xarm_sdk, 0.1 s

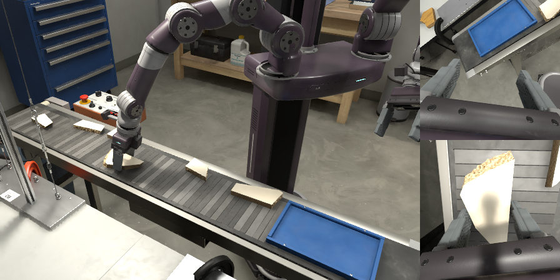R -45 -677 22, -18 -18 -97, -73 68 1, 66. L 399 -38 229, 34 -60 -72, -90 0 -43, 94. Base. Camera 897 -781 703, -76 33 -55, 40 92 1
right.set_servo_cartesian([-44.8, -676.9, 21.9, 179.3, -14.9, -133.0])
right.set_gripper_position(598)
left.set_servo_cartesian([398.9, -37.5, 229.4, -149.1, -32.9, -108.2])
left.set_gripper_position(850)
base.move(0.0, 0.0, 0.0)

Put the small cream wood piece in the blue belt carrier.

right.set_servo_cartesian([-40.3, -673.0, 48.7, 179.4, -14.9, -132.9])
right.set_gripper_position(508)
left.set_servo_cartesian([398.8, -37.6, 229.5, -149.1, -32.9, -108.2])
